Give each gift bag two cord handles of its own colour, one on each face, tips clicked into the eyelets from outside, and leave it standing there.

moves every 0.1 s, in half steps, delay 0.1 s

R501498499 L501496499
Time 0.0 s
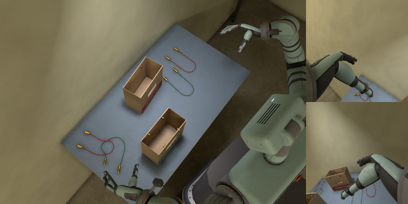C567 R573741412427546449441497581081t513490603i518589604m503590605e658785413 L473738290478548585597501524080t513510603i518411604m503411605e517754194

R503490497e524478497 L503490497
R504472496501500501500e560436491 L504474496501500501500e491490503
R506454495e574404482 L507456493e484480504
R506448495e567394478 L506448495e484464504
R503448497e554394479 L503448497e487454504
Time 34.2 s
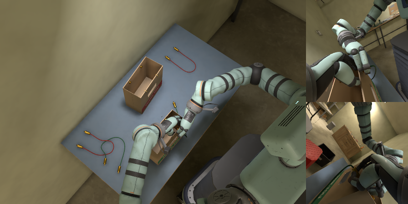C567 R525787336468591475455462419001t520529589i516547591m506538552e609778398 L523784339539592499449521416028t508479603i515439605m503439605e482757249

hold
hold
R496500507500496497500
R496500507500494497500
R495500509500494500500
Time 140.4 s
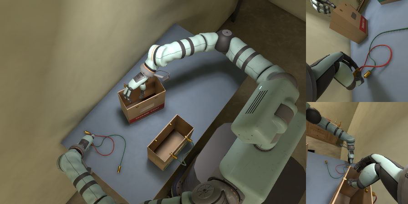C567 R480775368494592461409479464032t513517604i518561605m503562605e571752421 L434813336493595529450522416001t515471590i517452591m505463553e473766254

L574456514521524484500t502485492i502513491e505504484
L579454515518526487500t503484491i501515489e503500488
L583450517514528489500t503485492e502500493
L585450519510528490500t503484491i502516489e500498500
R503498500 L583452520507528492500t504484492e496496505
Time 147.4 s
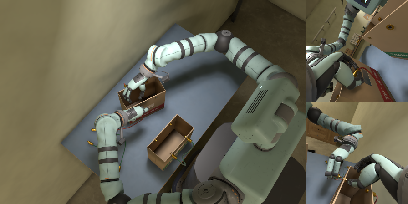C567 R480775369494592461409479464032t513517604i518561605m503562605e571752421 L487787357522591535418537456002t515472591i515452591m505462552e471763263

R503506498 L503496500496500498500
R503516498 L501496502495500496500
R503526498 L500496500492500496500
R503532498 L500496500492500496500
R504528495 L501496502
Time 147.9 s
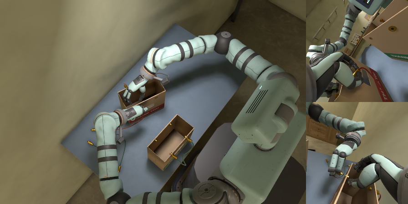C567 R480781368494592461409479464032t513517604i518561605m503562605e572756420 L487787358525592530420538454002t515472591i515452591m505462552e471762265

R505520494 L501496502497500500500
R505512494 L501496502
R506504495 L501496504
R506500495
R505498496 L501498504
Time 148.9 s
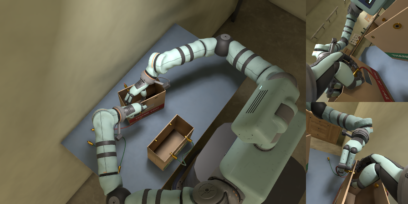C567 R481784366494592461409479465032t511518604i517562605m503562605e572758420 L486787360527592529418537456002t516472591i517452591m505462552e471761270

L498498507500512500500t500486493i501513492
R505500494t503499501i502500501 L496498508500512500500t500485492i502514491
Rt504498501 L496500508500512500500t500483491i503515490
R507500490 L496498508500512500500t500483490i503516489
R506502488t506497501 L496496508500512500500
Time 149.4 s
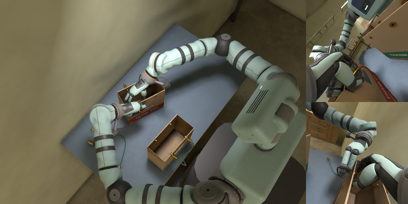C567 R482784367493592461409479465031t510519604i516562606m503562605e573758420 L485787361530592526414538466001t518471590i516452591m505462552e471761275

L495496506500516500500e506504538
R508502487t507496501i503499500 L495498504498518501500e510510543
Rt508496501 L498500507498506501500
R506502485t509495501 L500500507500492500500e506516505
L505498506499484498500
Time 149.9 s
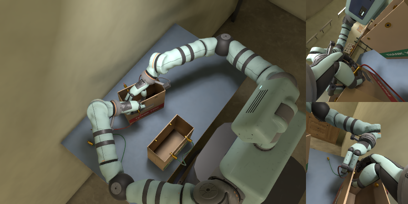C567 R482784367493592461409479465031t511518605i517562606m503562605e573758420 L484787362531592524412537471001t518470590i516452591m506461552e473763279

R506502485t508495500 L505494506499486498500
Ri503499499 L499492506500500500500
R508502487t509496500 L496492505500512500500
L496494505497512500500
Rt510496500i504499500 L499498506
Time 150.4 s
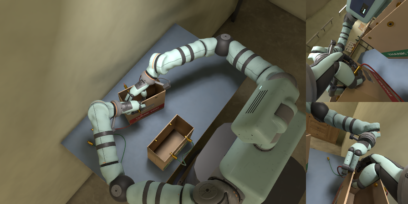C567 R482784366493592462409479465032t511518604i517562605m503562605e572758420 L484787362531592524412537472001t519470590i516452591m506461552e473764280

Rt506498500i502500500
Rt503504500i501498500m500499500
Rt502510499i500495500m500497500
Rt503515497i501491499m500495499
hold
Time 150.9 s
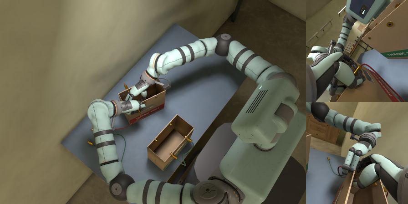C567 R482784366493592461409479465025t510524603i515562605m503560605e573758420 L484787362531592523411537472001t519470590i516452591m506461552e473763280

Rt503505499i502492499m500498499
Rt502497501i502495500m500501500
Rt502494502i502496500
Rt502493502i502498500m500502501
Rt502493502m500502501
Rt502492502i502499500
R506502491499494498500 L500498503500494500500
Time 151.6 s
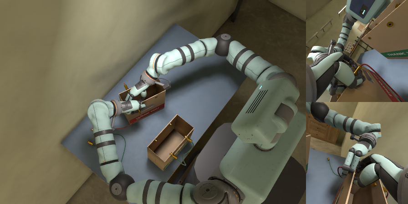C567 R482784366493592461409479466022t510526603i515561605m503560605e573758420 L484787362531592523411537472001t519470590i516452591m506461552e473763280

R504500495499490498500m500501500 L500498500499486498500t499485491i503515490
R503498498500488500500t503495501i503500500 L502496499499482498500t499493497i501507497
R503498500500488500500t503495501 L502496499500482500500t501500500i500501500
R503498500500490500500 L502498496500484500500t500501500i500499500
R501496502500494500500 L502498496500490500500t500500499i500501499
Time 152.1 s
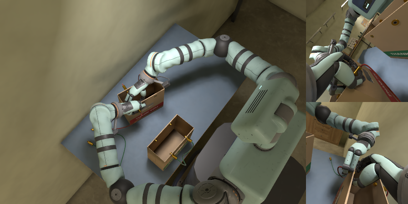C567 R482784367497592460411479459028t511521604i517562605m503561605e571759419 L484787362528592527416537460003t519471590i515451592m505462552e473766274

L502496499499494498500t500500499i500501499
Lt500502499i500499499
L502498499500500500500t498507501i499493499m500501503
Lt496508501i499492499m500501504
Lt496505501i499494500m500501507
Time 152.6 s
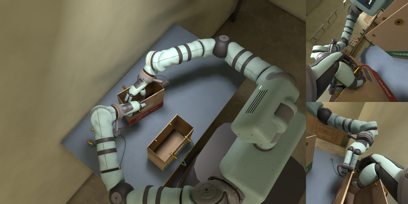C567 R481784367497592460412479457030t512519604i518561605m503561605e571759419 L484787362527592528418537457009t518476590i515447591m505462553e473766273

Lt498500500i500498501m500501510
L507498492t499498500
L513498485i500501500m500500507
Rt500499500m500501500 L517498479i500501500m500500502
L516500478m500500499
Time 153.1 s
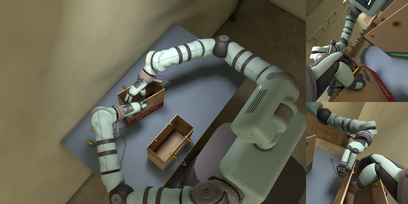C567 R481784367497592460412479457030t513518604i518561605m503561605e571759419 L486787359527592528418537457011t515478591i514443592m505464565e473767270

L512500483
Rt500499500 Lm500500498
hold
hold
R503498498 L502496499504492502500
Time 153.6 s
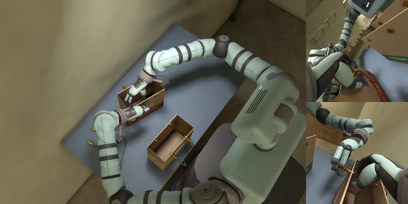C567 R481784367497592460412479457032t513517604i518561605m503562605e571759419 L487788357527592528418537457011t515477591i514444592m505464563e473767268

R504498495 L503496498508486504500
L505496496509484506500
R504496495 L505496496508486504500
L503496498504492502500
L502498499501496502500
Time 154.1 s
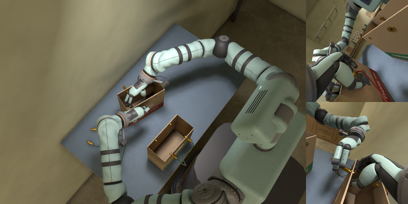C567 R482784366497592460412479457032t513517604i518561605m503562605e571759419 L488787356520591537422538450011t515477591i514444592m505464563e474770262

hold
Lt499498500i500503500
Lt500495500i501505500
hold
Li500505500
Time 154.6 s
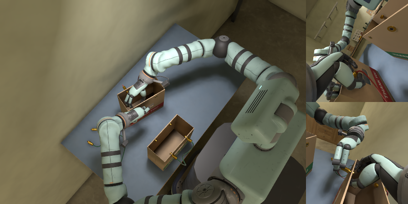C567 R482784366497592460412479457032t513517604i518561605m503562605e571759419 L487787357520591537422537450007t515475591i515447592m506464563e474770261

Li500505500
Li501505500
Lt500499500i501505500
Lt500497500i501505500
Lt500496500i500505500
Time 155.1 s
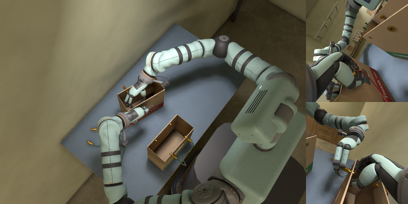C567 R482784366497592460412479457032t513517604i518561605m503562605e571759419 L487787357520591537422537450000t515471591i516455592m506464562e474770261

Lt500495500i501505499
Lt500495499i501505498
L501498502t500495499i501505498
L501498504t500497498i500503498
R505498496i500501501 L499496506t501492495i501508495m500500498
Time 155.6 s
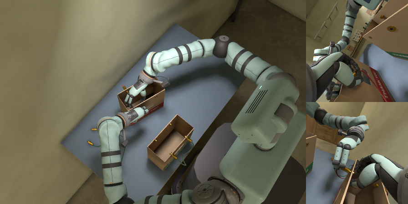C567 R482784366497592460412479457032t512517604i518561605m503562605e571759419 L487787357520591537422537450000t515469592i517457593m505464562e474770262

L499496506t501488492i502512491m500500497
Ri500501501 L499496508t502486492i503513491
R505500494500498500500t502499500 L497494510i503512491m500500497
Rt504499500 L497494510t501486492m500500497
R506502491 L497496510
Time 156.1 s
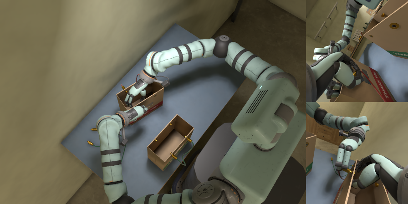C567 R482784366497592461412479457031t509518604i516561605m503562605e571759419 L487787358520591537422537450000t515469591i516457592m506463558e474770263

R507502490t506498501 L497496510m500500497
R508502487t508498501i502501500 L496496508
R508504487t509498501 L495496506m500500497
Rt510497501i503500500 L492496506
R509504486t511497501 L495498506m500500498
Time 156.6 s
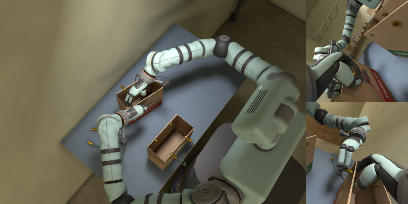C567 R482784366497592461412479457031t508519604i516562605m503562605e571759419 L486787359520591537422537450000t515469590i516458591m506463555e474770264

Rt512496501i504500500 L497498510m500499498
Rt513496501i504499500 L498496511
Rt514496501 L500494510
R509502486t513495501 L498494507t501487493
R508502484t514495501i504498500 L494494505
